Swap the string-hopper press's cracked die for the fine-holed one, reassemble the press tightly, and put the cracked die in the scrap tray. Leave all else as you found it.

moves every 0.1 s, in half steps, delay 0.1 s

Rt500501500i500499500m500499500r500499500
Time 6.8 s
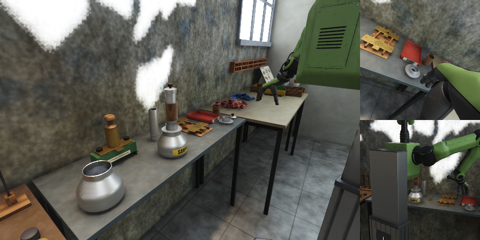C520 R626566514500600500443500582096t515488623i521606624m504606625r487607622e677455507

R502494504503500501500t500509501i500491501m500491500r500491500
R502484510508500503500t500512501i500487501m500488500r500488500
R508472525517504504500t500515501i500486501m500488500r500488500
R515460542525508507500t500512500i500489500m500488500r500488500
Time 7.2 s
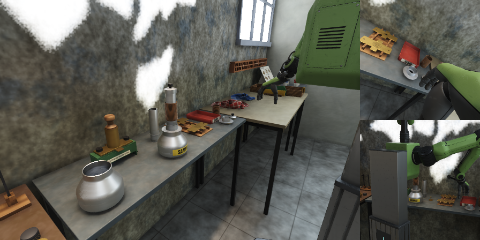C520 R626563515499600504443496582082t515498624i521594625m504596625r488596622e680455507

R525450557533512506500t500507500i500497500m500498500r500493500
R538444567537518506500t501525498i500487499m500492499r500494500
R548444571538524504500t500504500i500498500m500499500
R558446567537530500500t501518498i500489499m500492499
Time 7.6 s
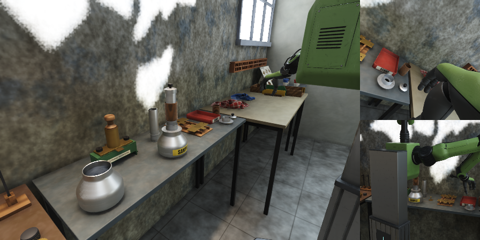C520 R632553529496596527453474584052t515517624i521582625m504587625r488587622e698461500

R559456554532532498500t499489500i500504500m500499500
R555468540523530497500i500504500
R556476531518530497500e559610444
R554488521514530497500t500495500e552650431
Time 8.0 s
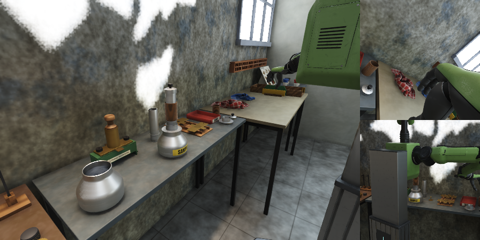C520 R644545540505589546471458586059t515511624i521584625m504585625r488586622e714476490

R548498511507532495500e529662434
R541504505500532496500
R526514496492530497500
R516526487486528497500
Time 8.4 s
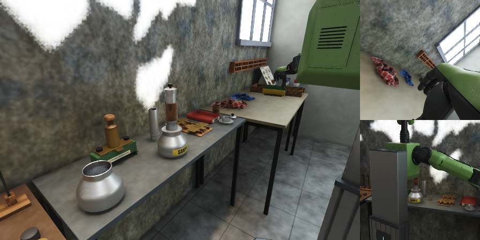C520 R655545542519587546490455589062t515508624i521585625m504585625r488586622e721507477

R498538475478524498500
R479546463468518502500
R457548457463512504500
R441544457463504504500
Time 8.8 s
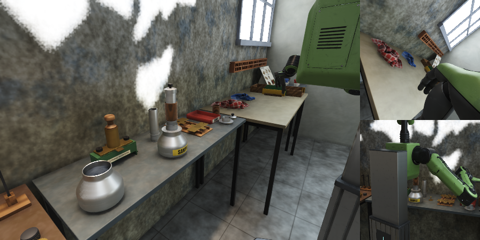C520 R653554535524594525505473596062t515508624i521585625m504585625r488586622e708535470

R442536463467498505500
R456528471476496503500
R472518483484498504500
R483514490490500502500
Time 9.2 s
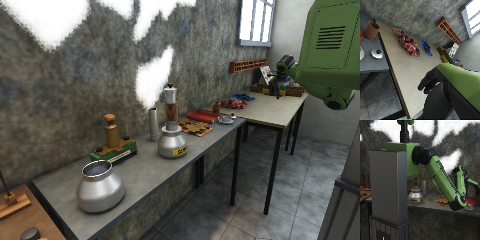C520 R642561527521598505504494600062t515508624i521585625m504585625r488586622e687552468

R491510495494500500500
hold
hold
hold
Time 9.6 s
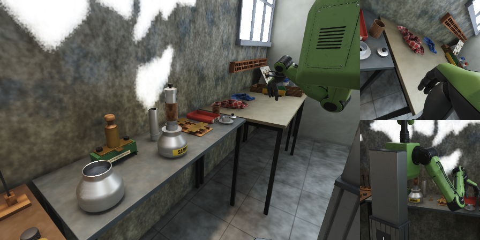C520 R641562526520598501504498600062t515508624i521585625m504585625r488586622e683554467

hold
Rt500497501i500504501m500502501r500498500
Rt500491501i501511501m501507501r500483494
Rt500484500i502515500m501514501r501460475
Rt500484498i502513499m502517500r502460456
Rt501489498i502510498m502514499r499475454
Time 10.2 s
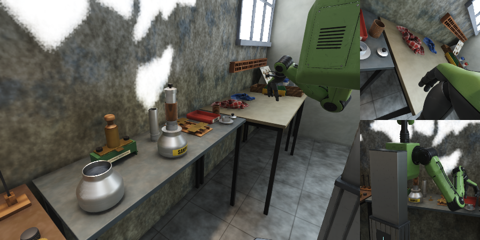C520 R641562526520598502504498600092t515493624i523601626m505599626r489547596e683554467

Rr501493474
hold
Rr501501495
E497501
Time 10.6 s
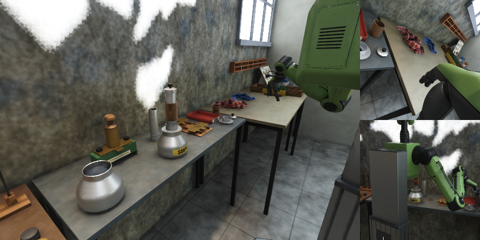C520 R641562526520598502504498600096t515488623i524605624m507606625r490540570e683554467

E482505
E454511
E420520
E388527
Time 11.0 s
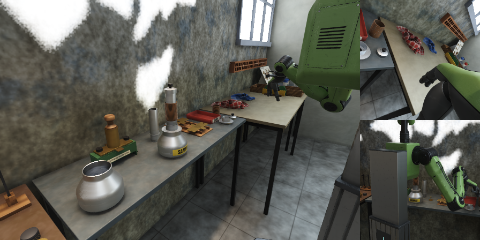C520 R641562526520598502504498600096t515488623i524605624m507607625r490541566e683554467

E365533
E354536
E356536
E372532
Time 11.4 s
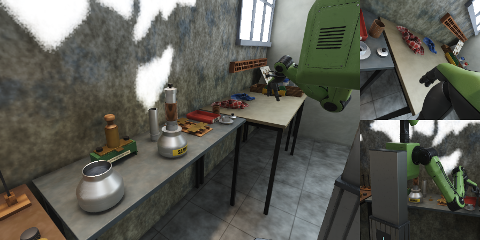C520 R641562526520598502504498600096t515488623i524605624m507607625r490541566e683554467

E400525
E436516
hold
hold
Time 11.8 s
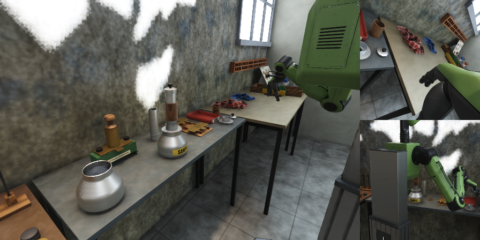C520 R641562526520598502504498600096t515488623i524605624m507607625r490541566e683554467

hold
hold
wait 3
R498494500e500494500
R498480500e500480500
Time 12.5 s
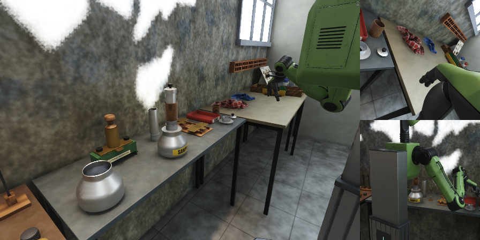C520 R641562526520598502504498600096t515488623i524605624m507607625r490541566e683554467

R500464500e500464500
R500450500e498456504
R500444500e495454506
R500448500e498454504
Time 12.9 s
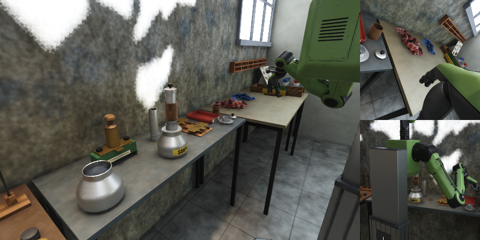C520 R641555526521598502504497600096t515488623i524605624m507607625r490541566e683548468

R500454500e500456500
R500458500e500456498
R500458498e500456498
R500458498e500456498
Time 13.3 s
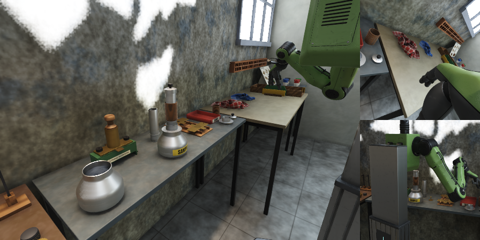C520 R641544526521598502504497600096t515488623i524605624m507607625r490541566e683536468

R500462500e502458496
R500476500e505466492
R500492500e505482494
hold
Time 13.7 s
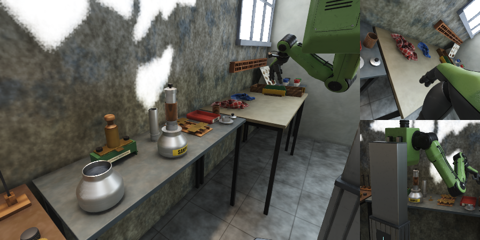C520 R641538526520598502504497600096t515488623i524605624m507607625r490541566e683530467

hold
hold
hold
B500500501
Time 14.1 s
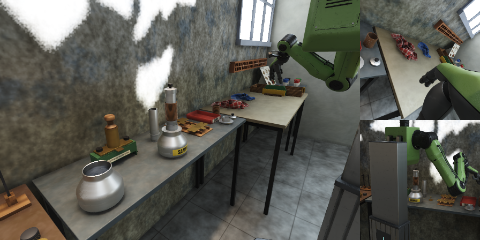C520 R641538526520598501504498600096t515488623i524605624m507607625r490541566e683529467

B499500504
B499500510
B498500516
B497500522
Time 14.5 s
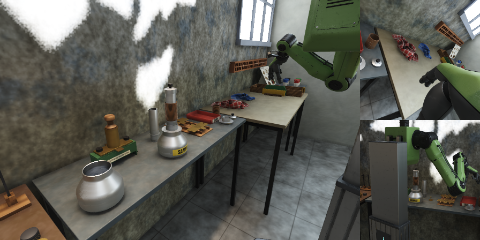C520 R639538526520598502502498600096t515488623i524605624m507607625r490541566e683529467

R498500500500500500500 B496500527
B495500533
B494500538
B494500543
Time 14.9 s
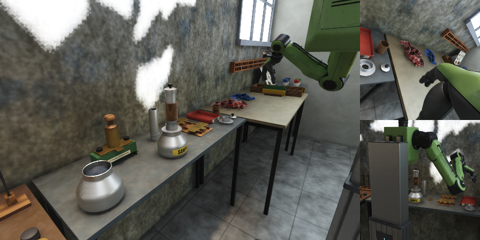C520 R627538525520598504493498600096t515488623i524605624m507607625r490541566e676529471

R498498500 B493500548
B492500552
B492500557
B492499562
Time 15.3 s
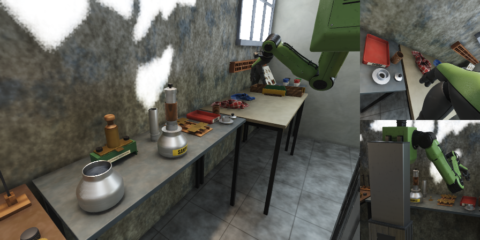C520 R609538521519598507478498597096t515488623i524605624m507607625r490541566e665529475

B491499566
B489499569
R498500499 B489499571
B489499575
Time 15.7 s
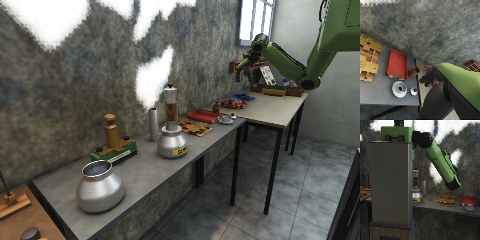C520 R589538513518598510461498592096t515488623i524605624m507607625r490541566e654529477

B489499578
B488499582
B488499583
B488499585
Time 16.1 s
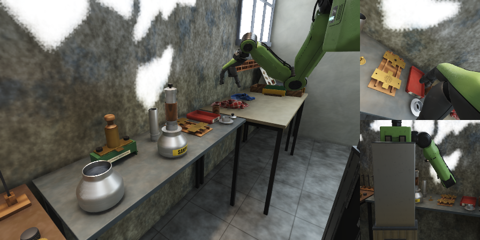C520 R565538497515598514441498581096t515488623i524605624m507607625r490541566e638529477

B487499586
B487499588
B487499589
B487499590
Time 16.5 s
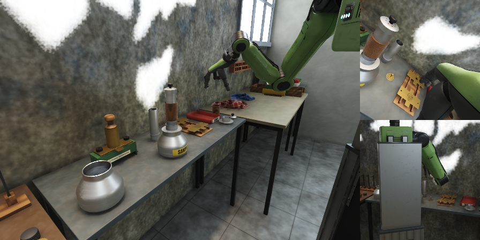C520 R545538473511598517423498563096t515488623i524605624m507607625r490541566e620529473

B487499589
B487499590
B487499590
B487499588
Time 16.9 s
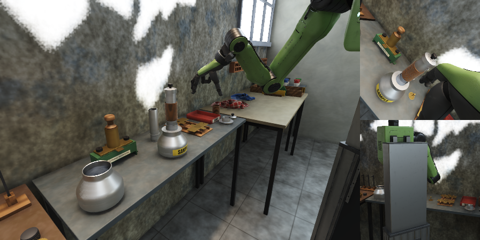C520 R530538445506598519409498541096t515488623i524605624m507607625r490541566e603529463

B488499586
B488499584
B488499583
B488499580
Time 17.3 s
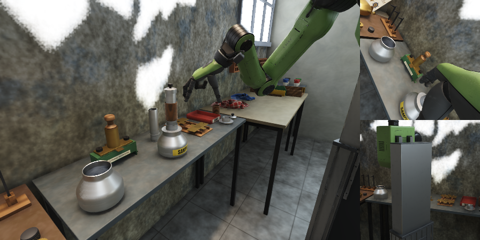C520 R523538415501598520401498517096t515488623i524605624m507607625r490541566e589529451

B489499578
B489499575
B490499572
B490499567
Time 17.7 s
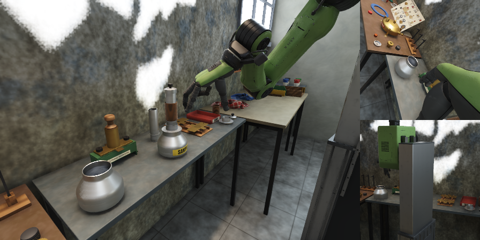C520 R524538387497598520400498494096t515488623i524605624m507607625r490541566e580529437

B491499563
B491499559
B492499555
B493499551
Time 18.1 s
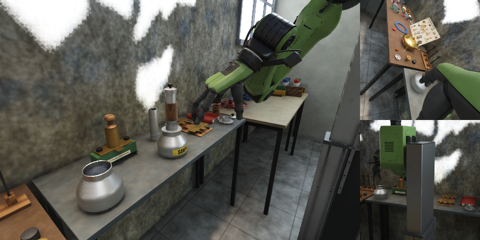C520 R529538365493598519403498476096t515488623i524605624m507607625r490541566e575529424

B494499546
R500500500 B494499541
B495499536
B496499530
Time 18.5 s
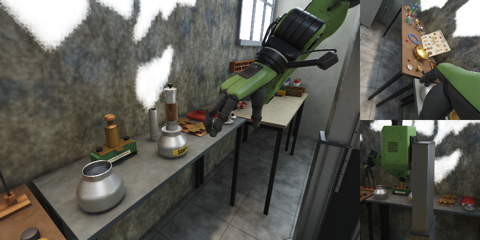C520 R535538350491598518407498464096t515488623i524605624m507607625r490541566e573529414

B496499524
R500500500 B497499519
B498499514
R501500503 B499499509
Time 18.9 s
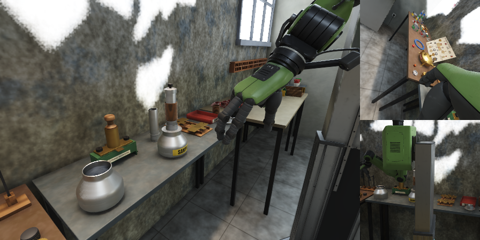C520 R539538343489598517409498458096t515488623i524605624m507607625r490541566e572529408

B500499503
B505499495
B511499486
B519499478
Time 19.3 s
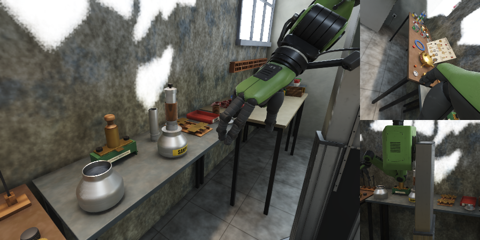C520 R538537344489598517409497459096t515488623i524605624m507607625r490541566e572529408

B526499471
B533498465
B539498457
R498502499 B545498450
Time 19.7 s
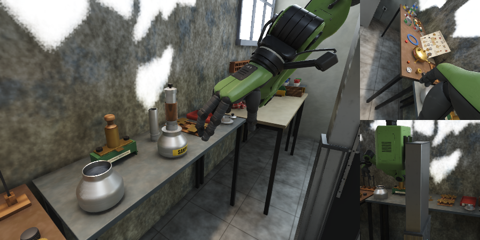C520 R528538347491598518405497468096t515488623i524605624m507607625r490541566e569529408

R497502501500502500500 B550497442
B554497435
B558496431
B562496426
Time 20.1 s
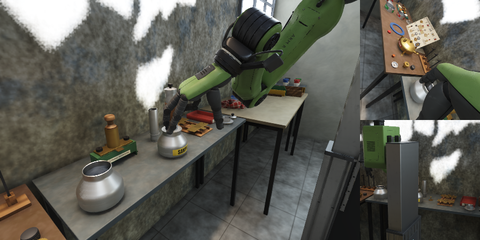C520 R507538355495598520401497489096t515488623i524605624m507607625r490541566e559529407

R500500500 B565496422
B567495420
B568495417
B568495416
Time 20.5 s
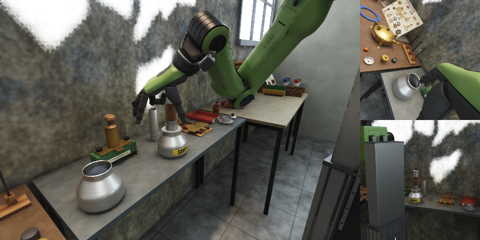C520 R489538368499598520401497510096t515488623i524605624m507607625r490541566e552529407

B568495417
B566495418
B565495420
B561495425
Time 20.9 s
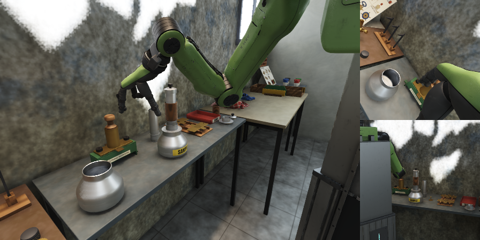C520 R472538388505598520406498534096t515488623i524605624m507607625r490541566e542529411

B558496429
B554496435
B550496440
B544497447
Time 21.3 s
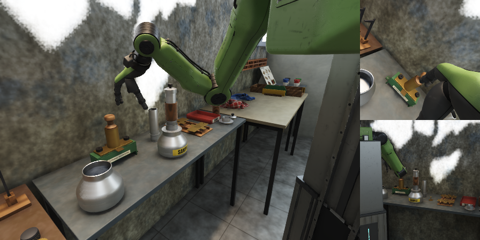C520 R462538408509598518415498553096t515488623i524605624m507607625r490541566e535529416

B538498457
B532498465
R502498499 B525499472
B518499481
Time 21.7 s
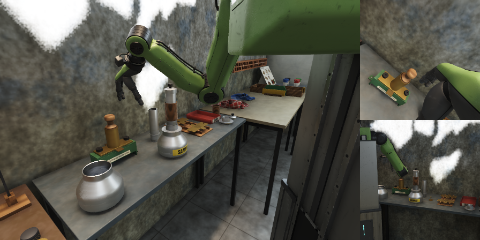C520 R458538422511598517424498564096t515488623i524605624m507607625r490541566e531529420

B511499490
R503498498500498500500
hold
hold
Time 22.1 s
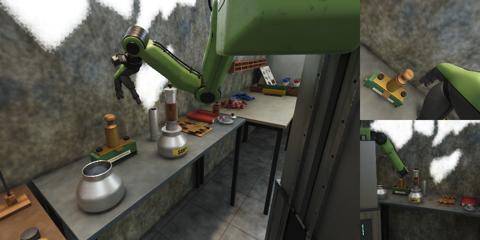C520 R456538425512598517424498566096t515488623i524605624m507607625r490541566e529529421

hold
R498500501
hold
hold
